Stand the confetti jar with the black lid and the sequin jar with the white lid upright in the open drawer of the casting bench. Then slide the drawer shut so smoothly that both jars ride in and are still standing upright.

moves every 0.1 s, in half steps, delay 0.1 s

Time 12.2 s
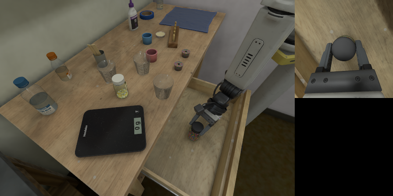C552 R538628310453582467443500582043

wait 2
R500504500
R500508500
R500510500
R500510500
R500510500
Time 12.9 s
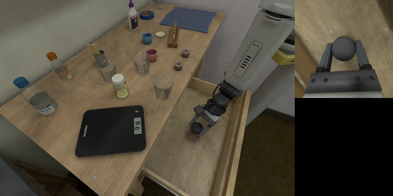C552 R538629310453582467443500582043

R500500500
hold
hold
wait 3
R501500502500500500525
hold
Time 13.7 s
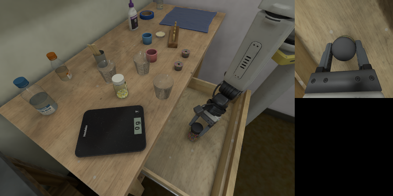C552 R538629310453582467443500582043

R500500500
hold
R500490500
R503474503
R507448506
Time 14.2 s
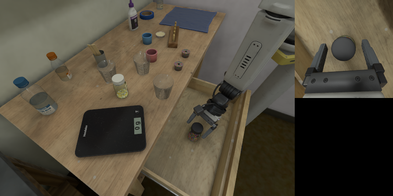C552 R538628310453582467443500582068

R510422507
R511406510
R508398512
R500394515502504499500
R489396520504508498500
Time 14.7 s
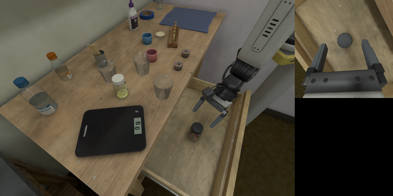C552 R540604313453582467443500583068

R474402525504510494500
R458408528505512491500
R442418533507516490500
R428430535508518488500
R418446537507518486500
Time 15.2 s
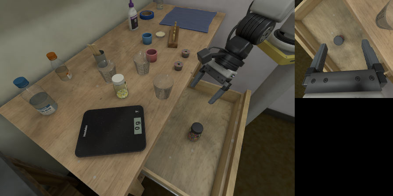C552 R530579321456587477454500589068

R411458541506518484500
R406470541508518483500
R401480539508518483500
R400490537506516484500
R400496537504514485500
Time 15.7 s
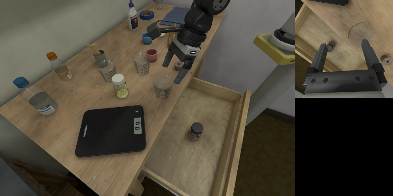C552 R507570330465593488467500595068

R399498535504514485500
R399500535503512488500
R400504532503510492500
R404512531502510495500
R422520522501508497500
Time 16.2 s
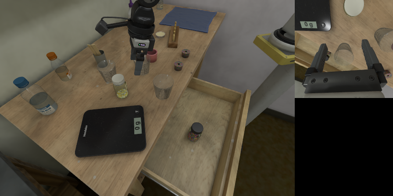C552 R478571340477597495480500598068

R449524512
R471520504501502502500
R487510501
hold
hold
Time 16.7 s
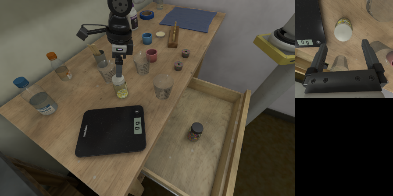C552 R468575343478597496483500599068

hold
R497516499
R492536497
R489552496
R489558496
R490548498
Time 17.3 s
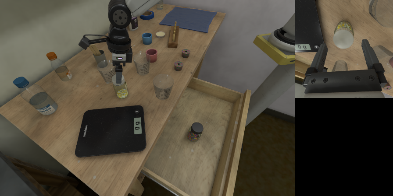C552 R466584343478597496483500599068

R493534499
R496516500
hold
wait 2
R500500500500500500460
R500500500500500500460
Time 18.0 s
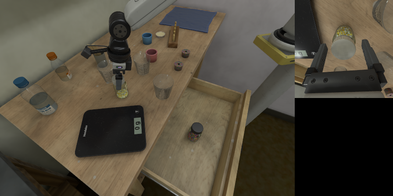C552 R465590342477597496483500599068

R500500500500500500460
R500500500500500500460
R500500500500500500490
R500500500500500500490
R500490500500500500490
R500472500
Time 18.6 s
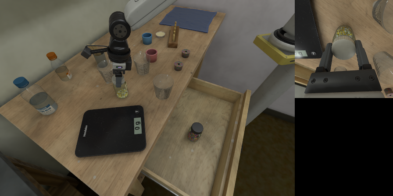C552 R465589342478597496483500599043

R500446500
R500420500
R508408498
R525412497
R550430495499498498500
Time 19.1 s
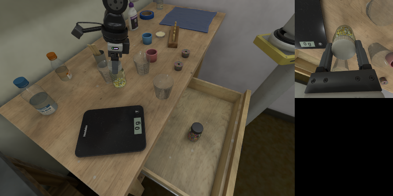C552 R466571342477597496483500599043

R574452495499496498500
R592472493500494500500
R601486491500494500500
R608494490500494500500
R612500491500492500500
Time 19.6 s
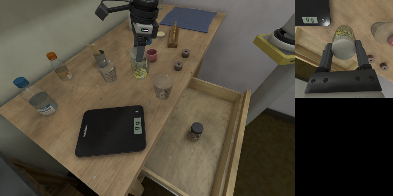C552 R492561340477597495478500598043

R615502492499492498500
R615502492501492497500
R612504491502490499500
R610512491500488500500
R610522491499488498500
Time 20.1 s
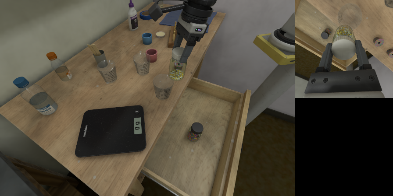C552 R522563338478597493469500595043

R606536491499488498500
R597550491500488500500
R584568492500488500500
R570584494499488498500
R553596496499492498500
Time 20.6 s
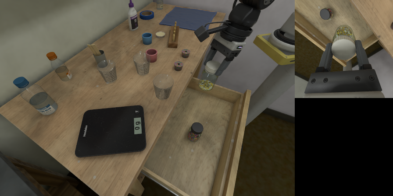C552 R547578335479597490459500591043

R536604497500494500500
R522608499
R511610499
R504612500
R502608499
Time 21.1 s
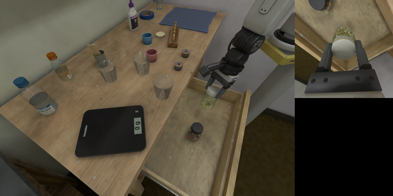C552 R553608335480597490456500590043

R499598498
R500584500
R500558500
R500534500
R500514500
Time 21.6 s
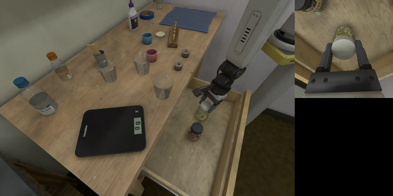C552 R553628335480597490456500590043

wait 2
R500500500
R500504500
R500508500
R500510500
R500510500
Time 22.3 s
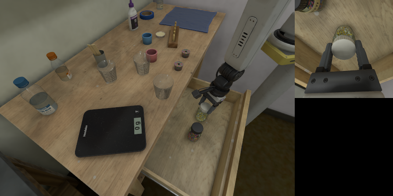C552 R553629335480597490456500590043

R500500500
hold
hold
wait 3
R500500500500500500525
hold
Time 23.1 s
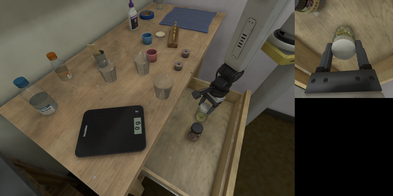C552 R553629335480597490456500590046

hold
hold
hold
R500490500
R503472503499504498500
R510456502497516497500
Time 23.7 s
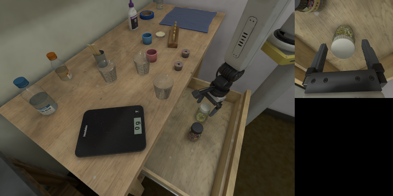C552 R553628335480597490457500590068

R515448500497528497500
R523452494494532496500
R534460487493534494500
R539472480492536493500
R542482476490536493500
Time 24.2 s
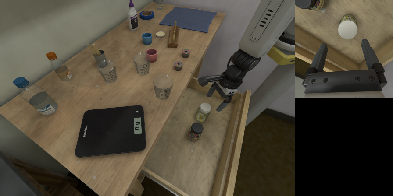C552 R559616333481598490482506598068

R544490476490534493500
R545496473492534493500
R545500473492534493500
R545504473492534493500
R548504471491534491500
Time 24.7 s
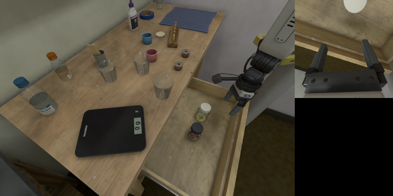C552 R571614326484598488515514598068

R549504469491536491500
R554506464493534490500
R563506460492532488500
R562506463493524490500
R552504470497514493500
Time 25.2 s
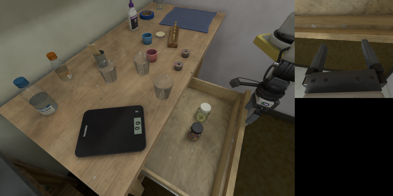C552 R588616316489598485547518586068

R533504481498506495500
R514502492
hold
hold
R500502500500500500460
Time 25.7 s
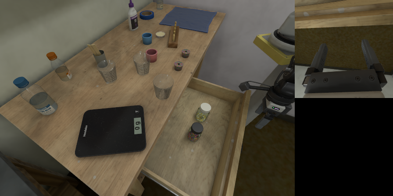C552 R592616313491598485550518585068

R500518500500500500460
R498536501500500500460
R495554502500500500460
R491562504500500500475
R484548509
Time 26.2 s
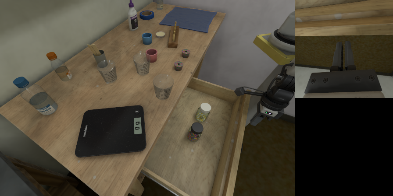C552 R591625314491598485550518585000

R479526512501500502500
R475510513505500506500
R472504515508502512500
R462502522513502518500
R454500525516502526500
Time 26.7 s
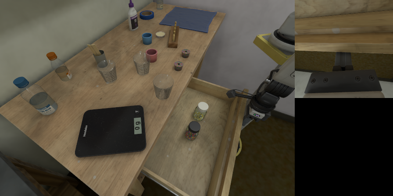C552 R584630318483598491549517586000

R449500528520504528500
R448500530520504530500
R446498531520504530500
R448498530522504529500
R448498530522504529500
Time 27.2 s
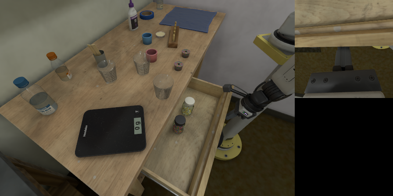C552 R570630326457590510548513587000

R448500530520502530500
R446500531521502532500
R448498530521504532500
R448498530520504530500
R448498530520504530500
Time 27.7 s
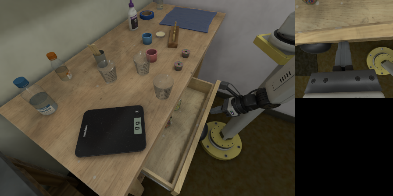C552 R557630334435571527547509588000

R446500531520504530500
R448500530520504530500
R446500531520504530500
R446500531520502530500
R446498531520502530500
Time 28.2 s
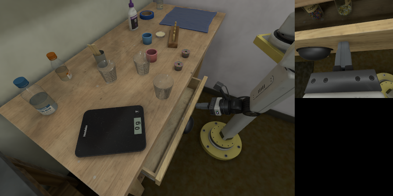C552 R544630341421546540548506588000

R446498531520504530500
R444498532521504532500
R444500532520502530500
R444500532520502528500
R443500530520504528500
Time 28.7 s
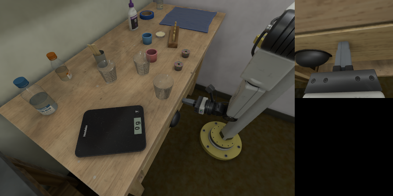C552 R529630351413510549549501587000

R449500528515502524500
R456500524511500519500
R466500518507500510500
R474500514
R478500510
